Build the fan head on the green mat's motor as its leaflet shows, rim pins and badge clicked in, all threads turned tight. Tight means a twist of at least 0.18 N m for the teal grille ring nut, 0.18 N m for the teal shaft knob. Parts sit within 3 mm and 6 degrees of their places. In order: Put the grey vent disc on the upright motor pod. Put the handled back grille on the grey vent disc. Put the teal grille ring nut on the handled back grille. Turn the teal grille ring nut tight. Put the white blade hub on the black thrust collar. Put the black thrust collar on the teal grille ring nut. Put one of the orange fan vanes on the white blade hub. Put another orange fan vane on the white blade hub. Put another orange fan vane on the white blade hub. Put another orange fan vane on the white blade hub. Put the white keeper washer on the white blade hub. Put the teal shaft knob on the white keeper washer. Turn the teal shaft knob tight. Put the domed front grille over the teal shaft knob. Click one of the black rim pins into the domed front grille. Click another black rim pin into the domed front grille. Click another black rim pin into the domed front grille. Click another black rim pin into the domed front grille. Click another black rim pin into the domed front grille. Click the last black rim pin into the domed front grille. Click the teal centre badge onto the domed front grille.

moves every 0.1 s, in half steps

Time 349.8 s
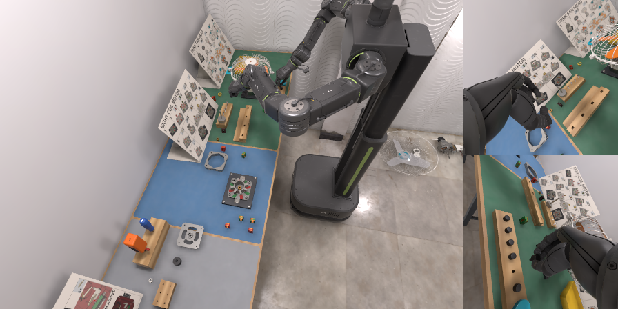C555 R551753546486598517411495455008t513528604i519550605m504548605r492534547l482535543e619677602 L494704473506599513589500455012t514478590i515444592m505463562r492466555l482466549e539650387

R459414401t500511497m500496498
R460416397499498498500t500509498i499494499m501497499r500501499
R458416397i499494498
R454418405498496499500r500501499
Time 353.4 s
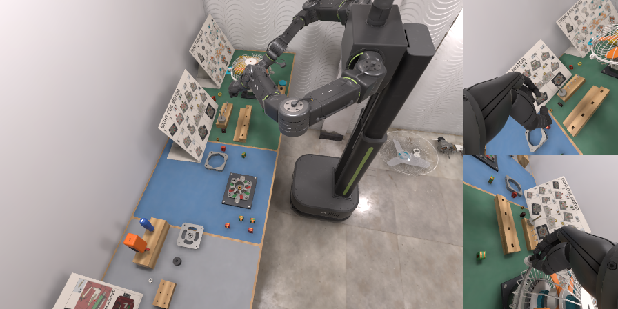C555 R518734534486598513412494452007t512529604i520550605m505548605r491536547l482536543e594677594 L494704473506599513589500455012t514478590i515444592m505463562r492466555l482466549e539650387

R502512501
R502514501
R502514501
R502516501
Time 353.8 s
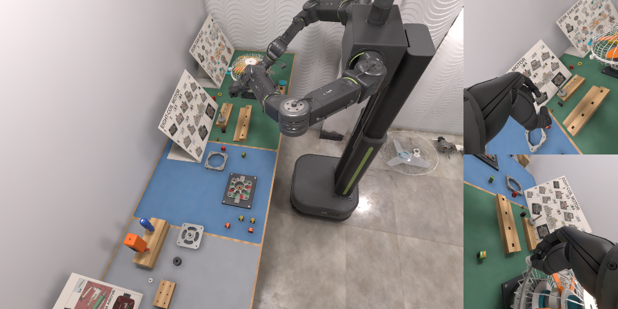C555 R518736534486598513412494452007t512529604i520550605m505548605r491536547l482536543e594678594 L494704473506599513589500455012t514478590i515444592m505463562r492466555l482466549e539650387

R502518501
R502520501
hold
hold
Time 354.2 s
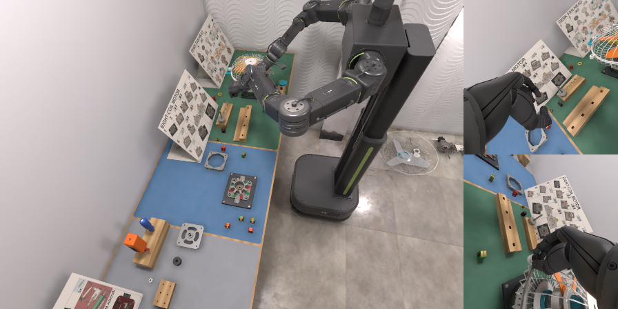C555 R518737534486598513412494452007t512529604i520549605m505548605r491536547l482536543e594678594 L494704473506599513589500455012t514478590i515444592m505463562r492466555l482466549e539650387

hold
R502504501
R504498501t502511497i499494498m500496499
Rt501504499i500498499m500499499
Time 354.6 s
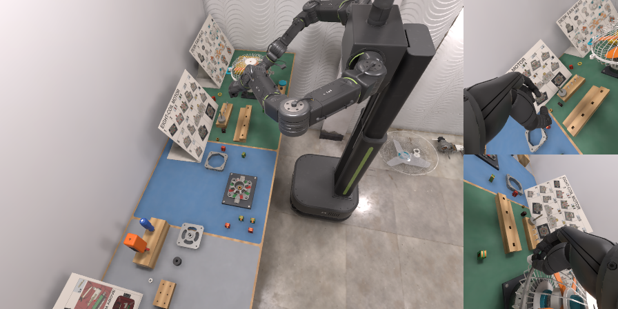C555 R518737534486598513412494452008t512529604i520550605m505548605r491536547l482536543e594678594 L494704473506599513589500455012t514478590i515444592m505463562r492466555l482466549e539650387

Rt500499500i500501500m500500499
Rt500499500m500501500
Rt500498500i499502500m500502500
Rt500497500i500502500m500502500
R502498499t500495500i500505500m500506500r500499501l500499501
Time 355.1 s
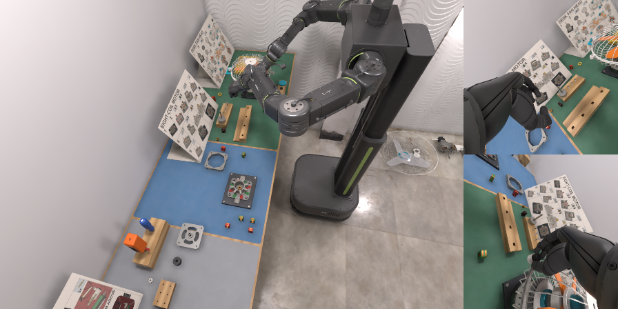C555 R519737534486598513412494452013t512526604i520552605m505551605r491536547l482536543e594678594 L494704473506599513589500455012t514478590i515444592m505463562r492466555l482466549e539650387

Ri500505500m500507500l500500502
Rm500506500r500498505l500499503
Rt501499500i500501500m500502500r500499504l501498505
Rl500499503
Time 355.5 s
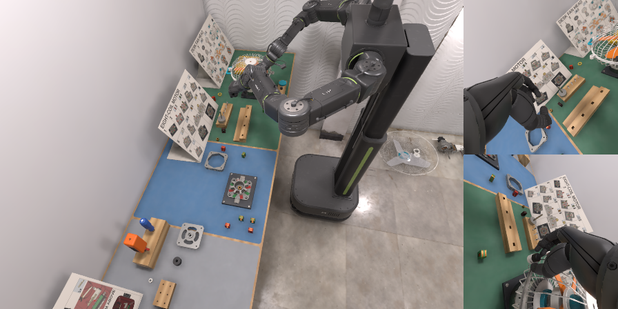C555 R518737534486598513412494452022t512522604i520557605m505557605r492534551l482534547e594678594 L494704473506599513589500455012t514478590i515444592m505463562r492466555l482466549e539650387

Rr500500502l500500502
Rr500500502l500500501
hold
Rr500500502
Rr500500502l500500501
hold
R502492499
R502480499r500500501
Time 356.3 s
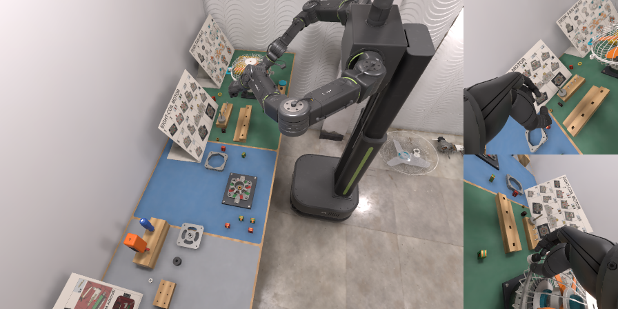C555 R518736534486598513412494452022t513522604i520556605m505557605r492534555l481534549e594678594 L494704473506599513589500455012t514478590i515444592m505463562r492466555l482466549e539650387

R504458501
R507438504l501499501
R519424518t500498500i500502500m500502500e516458523
R537424538e540448535
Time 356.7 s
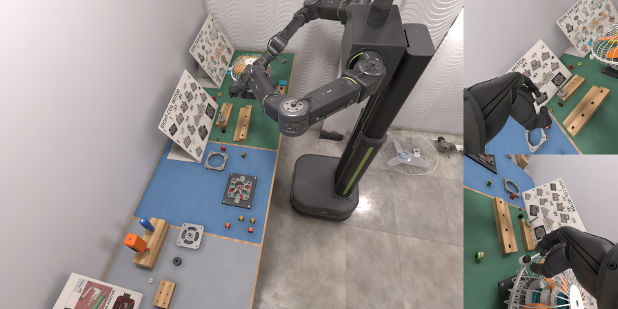C555 R519728535486598513412494452022t513522604i520557605m505557605r492534556l482533550e595674596 L494704473506599513589500455012t514478590i515444592m505463562r492466555l482466549e539650387

R557428559500502500500e567446540
R573436574502502499500e593442546
R582440584
R585444587503502497500
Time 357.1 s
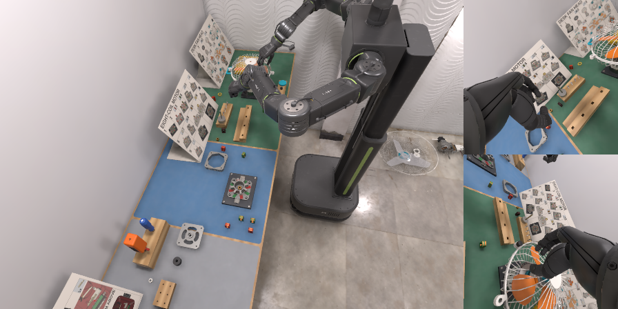C555 R530716546486598514412494453026t513520604i520558605m505559605r492534556l482533550e610664604 L494704473506599513589500455012t514478590i515444592m505463562r492466555l482466549e539650387

R586444589
R586444589501504498500
R585446587502504499500
R585450585
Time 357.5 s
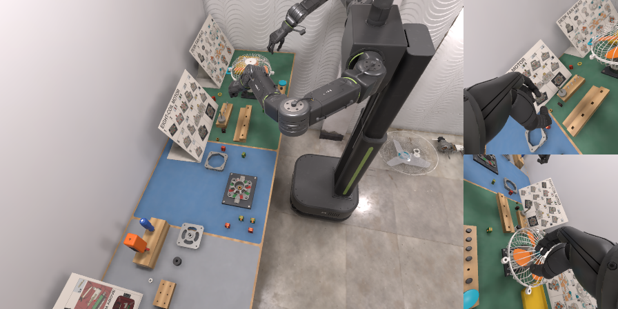C555 R544707562487598516411495454026t513520604i520558605m505559605r492534556l482533550e632654607 L494704473506599513589500455012t514478590i515444592m505463562r492466555l482466549e539650387

R578464576504502499500
R568490563
R550526541
R531562517
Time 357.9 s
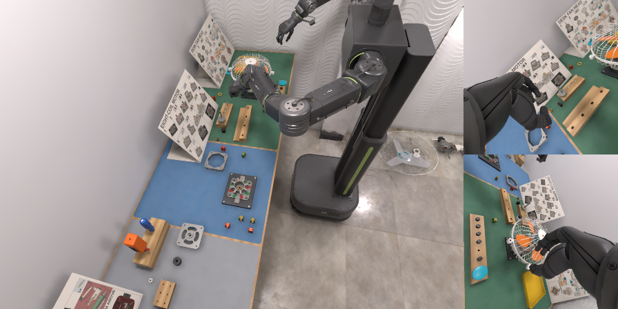C555 R556704573486598517411496455026t513520604i520558605m505559605r492534556l482533550e650648603 L494704473506599513589500455012t514478590i515444592m505463562r492466555l482466549e539650387

R517592493
R506612478
R500622467
R496626462
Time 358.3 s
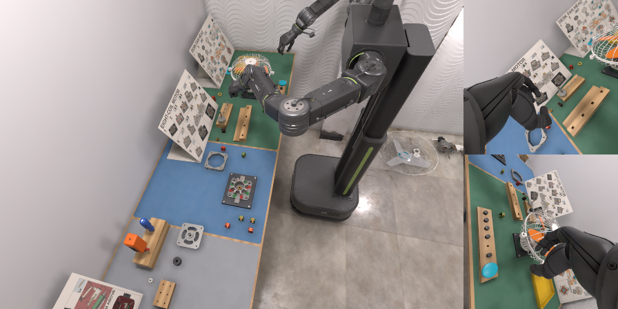C555 R557722571487598517411496455026t513520604i520558605m505559605r492534556l482533550e645651605 L494704473506599513589500455012t514478590i515444592m505463562r492466555l482466549e539650387

R496626460
R496626460
R496624462
R495622464e421570492
